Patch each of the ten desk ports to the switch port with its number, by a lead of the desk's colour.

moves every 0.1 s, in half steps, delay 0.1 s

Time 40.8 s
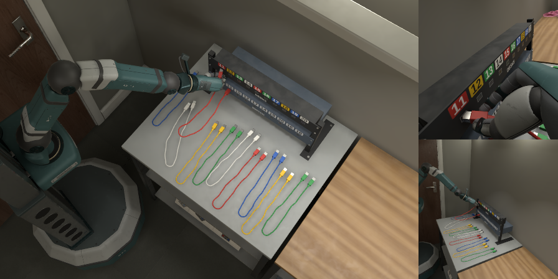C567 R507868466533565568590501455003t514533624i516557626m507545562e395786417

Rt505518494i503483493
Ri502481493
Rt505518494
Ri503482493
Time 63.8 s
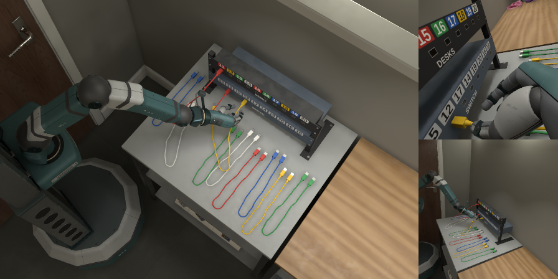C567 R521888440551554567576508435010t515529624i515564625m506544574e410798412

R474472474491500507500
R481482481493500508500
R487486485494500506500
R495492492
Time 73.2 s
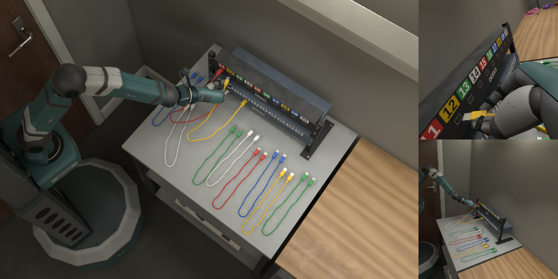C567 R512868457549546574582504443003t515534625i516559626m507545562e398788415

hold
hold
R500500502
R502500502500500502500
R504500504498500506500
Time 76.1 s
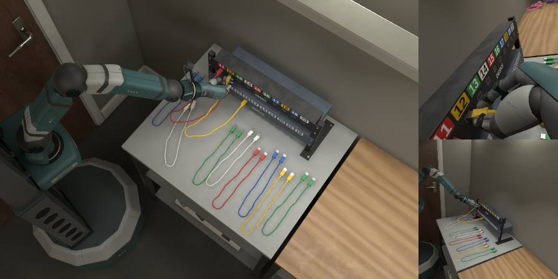C567 R513868461544550574583508445000t516538624i522560627m507545562e398788417

hold
hold
Rt506519493i503479492
hold
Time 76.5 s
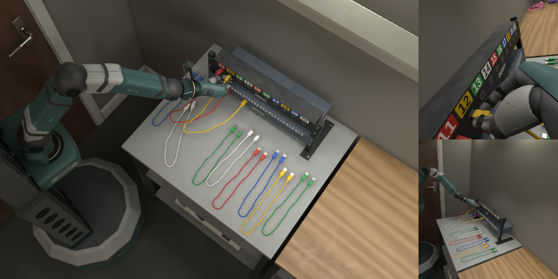C567 R513867462544551574584507446001t516536625i516559626m507545562e398788417

hold
hold
hold
hold
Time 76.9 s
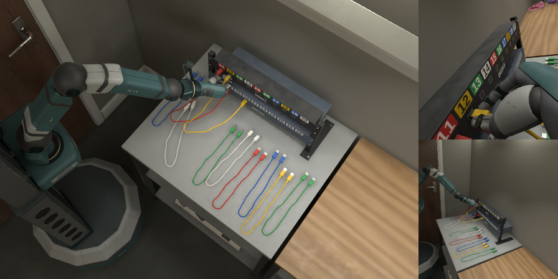C567 R513867462544551574584507446001t517536625i518559626m507545562e398788417

hold
R499500512t504524490i502475489m500500501
R499502516500498500500t506536482i505464480
R500502520t507540478i507460476
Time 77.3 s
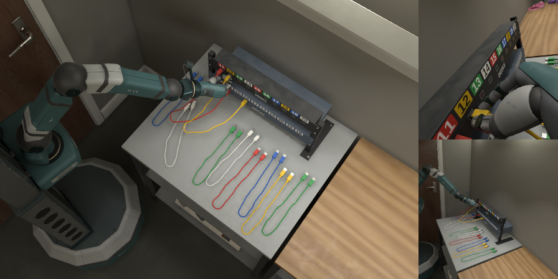C567 R513867462544551574584507446001t517536625i517559626m507545563e398788417

R502502524500498500500
R508502529500496500500i509461477
R512504533t505539478i509460476
R510504531
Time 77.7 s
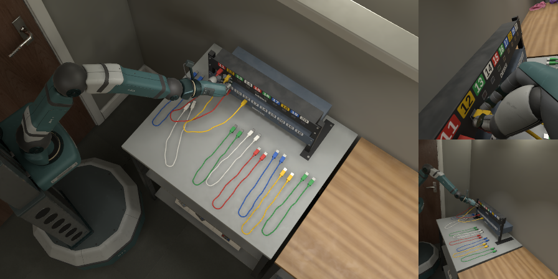C567 R514867463543551575584507447000t515537624i516559626m507545563e399789418

R504504526
hold
hold
hold
R501504510500500500500t503521492i504477491
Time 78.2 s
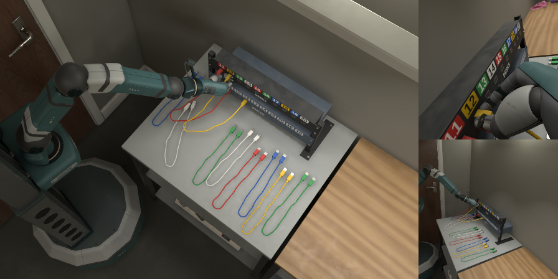C567 R514867464543551575584507447000t514538624i516559626m507545563e399789418

R498506494500502500500t500499500i500499500
R498504494t500498500i499502500
R498502498t499497499i498504499
R494496494500500500500t499494499i498506499m500500502
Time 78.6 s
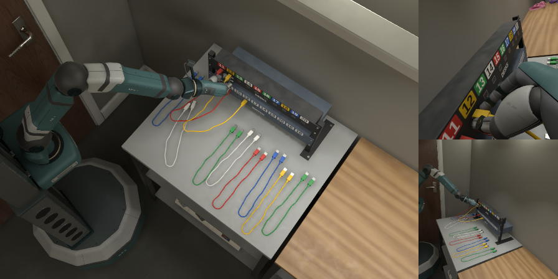C567 R514868463544551574584507446004t515534625i516561626m507545563e399789417

R489486485500502500500t499494499m500501504
R484476475500504500500t500496500i499501500m500500505
R481470466500504502500t501499501i500499500m500497505
R478468446496506504500m500497505
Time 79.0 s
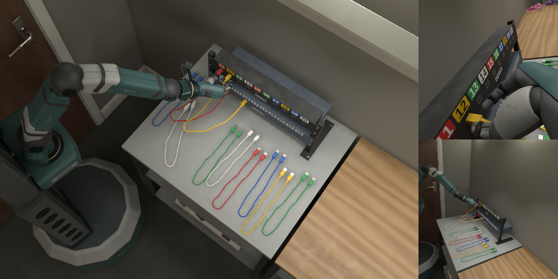C567 R512864459545551574583507444012t514528624i515566626m507545568e396787416

R476468426494508506500i500499500m500499504
R477468412491510507500m499501504
R479470408491512507500m500500502
R482474420494510506500m500501502
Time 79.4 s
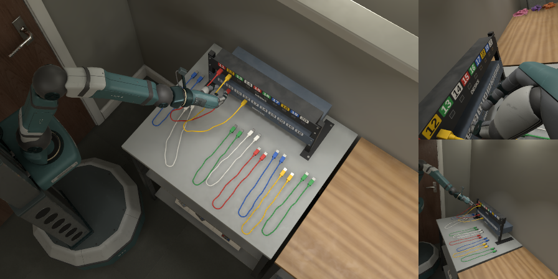C567 R507858443547556568579508439010t515529625i515565626m506543573e387781410

R487480435496508506500
R492486453496506504500
R495492465496504504500
R498494480
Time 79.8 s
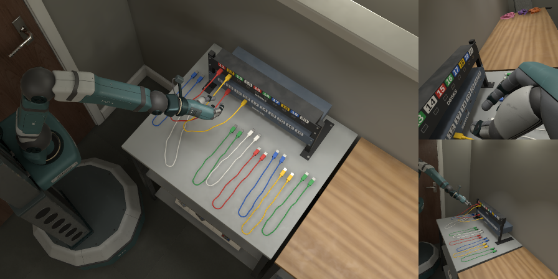C567 R504854431549560563575508434010t515529625i515565626m507544574e381777406

R499498492
hold
hold
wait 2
R504522496502502498500t500506500i501494500
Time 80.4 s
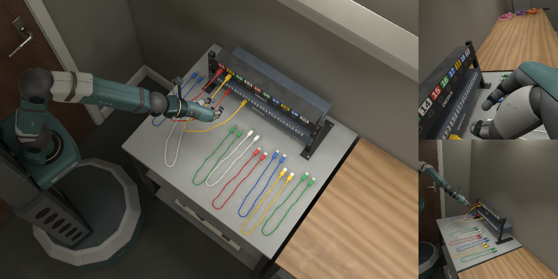C567 R504854429549560562574508434010t515529625i515565626m507544574e380777405

R509546493
R515574489500502496500t500506500i501494500
R519590487500502494500t500509497i501491497m500500499
R521600488500502494500t500501499i500498499m499500500
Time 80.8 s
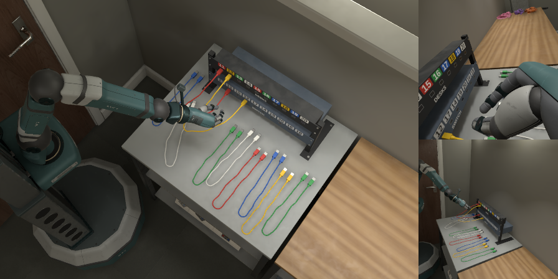C567 R507867427552559562573506432000t515537624i516556625m507544574e389781406

R521602488500502494500t500499500i500501500
R521600490500502494500
R521602494501502492500t500499501
R520602500501500492500m501500500
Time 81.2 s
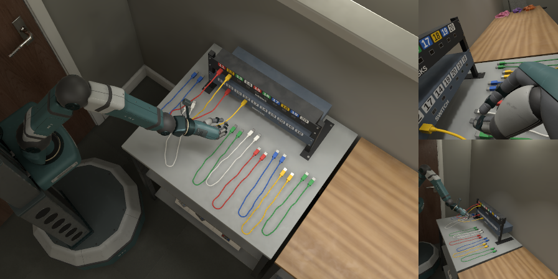C567 R511886425555557562573504432000t515536624i516557625m506544575e401789406

R518600503500500494500
R509582509502500494500
R499562514502498496500
R495540516500498498500
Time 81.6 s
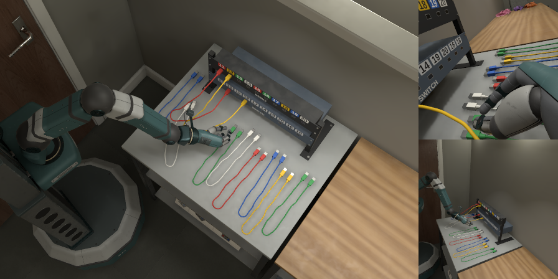C567 R514906427557553563573501432000t515536625i516557625m507544575e417805408

R493528515500498498500
R495516510500498498500
hold
hold
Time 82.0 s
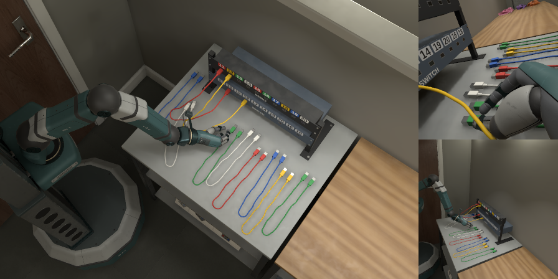C567 R513910430557553563574500433000t515536625i516557625m507544575e419808410

hold
hold
hold
hold
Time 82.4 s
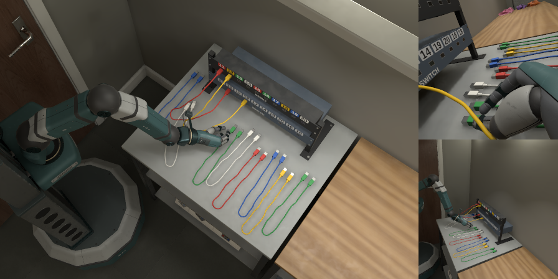C567 R513910430557553563574500433000t515536625i516557625m507544575e419808410

Rt500494500i499507501
R502500500t500492500i499508501
R512506501t500494500i499506500
R520514502
R522522502
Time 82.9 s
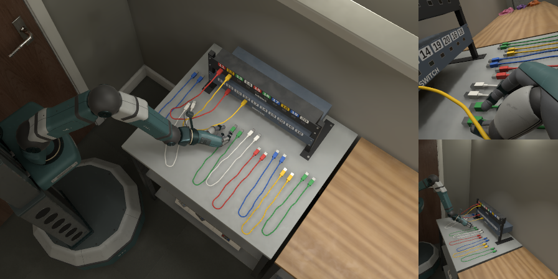C567 R514911430557553563574500433010t515529625i515564625m507544575e419809410

R518524499498500500500
R512524499
R506518500
R502512502
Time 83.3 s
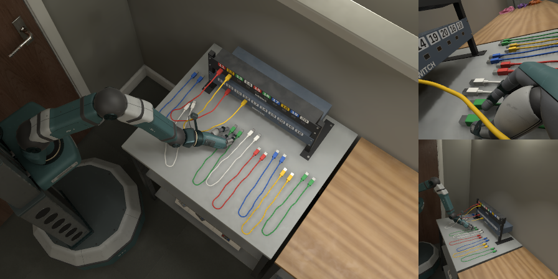C567 R518916430557553563574500433010t515529625i515564625m507544575e423814410

R504504504500500500500
R506502506
R505502508500498500500
R504504506
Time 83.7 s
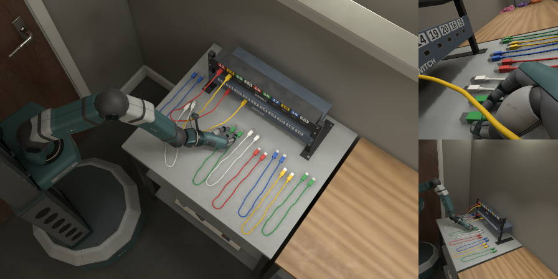C567 R519917431556553563575500434010t515529625i515564625m507544575e423815410

R502506502
Rt499499500
Ri500501500
hold
Rt498499500
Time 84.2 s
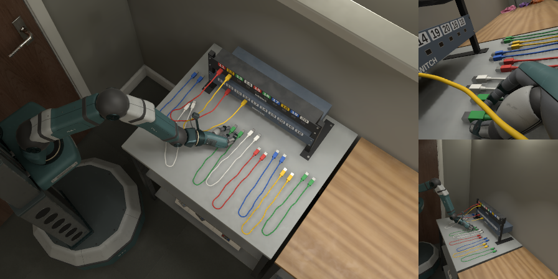C567 R519917432556553564575500434010t517529624i516564625m507544575e423816411

Rt498505500i500497501
R500504500i500497500
Rt499505500i500495500
R500504500500500502500t499506500i501494500
hold
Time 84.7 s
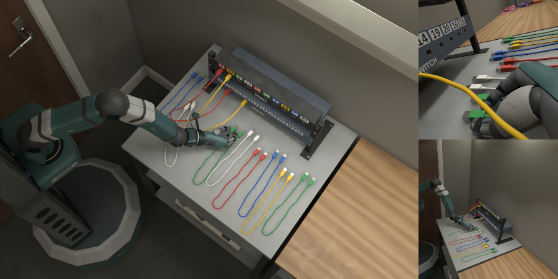C567 R519917432556553564575500434004t517533625i516561626m507544575e423816411

Rt498501499i500497499
Rt499508497i501492497m500500499
Rt500515495i502485495m500500497
Rt501520493i503482493
Rt500519493m500500497
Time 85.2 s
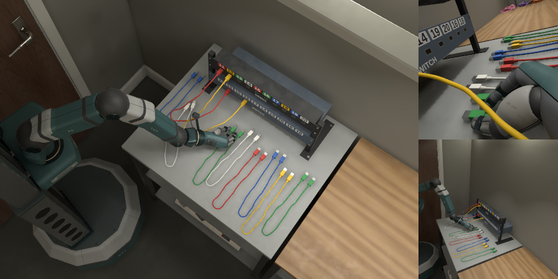C567 R519917432556553564575500434001t517535625i516559626m507544573e423816411

Rt500519493i502482493m500500497
Rm500500497
Rm500500497
R498502498
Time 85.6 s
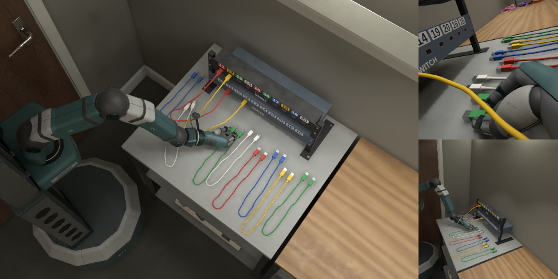C567 R519917432556553564575500434001t517535624i516558625m507544569e423816411

R498488496m500500497
R499468490500502500500
R499444482500504500500t501516494i503484494m500500497
R500428474500504500500t501510497i502490497m500500497
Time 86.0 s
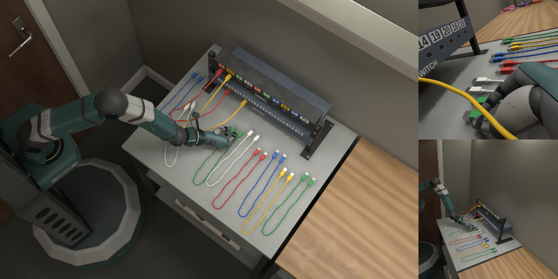C567 R519914431556553563575500434001t516535624i516558626m507544566e422813410

R494412475500504500500t500508497i501491497
R485404485i501491497m500501498
R465416517502498502500
R448440552502490502500
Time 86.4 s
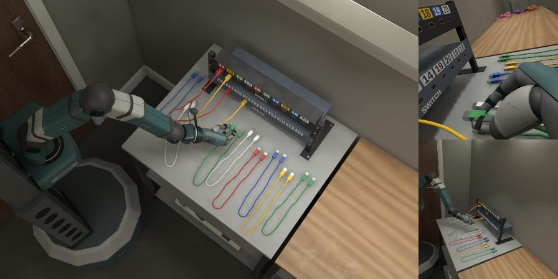C567 R517897426558553562573500432002t516534624i516559626m507545563e413801407

R446468580500486502500
R449490594500482500500t501512497i502490497
R460514603502482500500t501510497i502492497
R472528602502482502500
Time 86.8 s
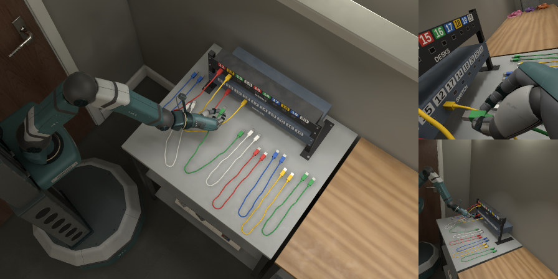C567 R505889443550553568580501440002t516535624i516559626m507545563e404793414

R483530589500484502500t500509498i501491497
R491522569500488500500
R500514550502492500500
R509506535
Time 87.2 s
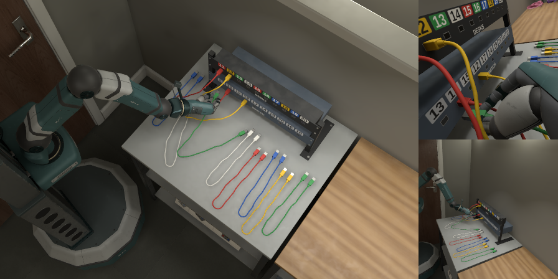C567 R502894458543553573585502448002t516535625i516559626m507545562e406796419

R509502519500498500500
hold
hold
hold
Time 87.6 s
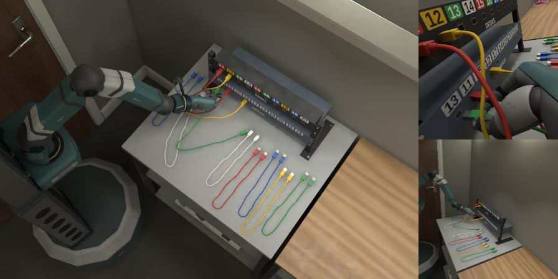C567 R503895463542553574586503449002t516535625i516559626m507545562e407798421

hold
R502500506500500498500
R505502510500498498500
R505502510
R506500506
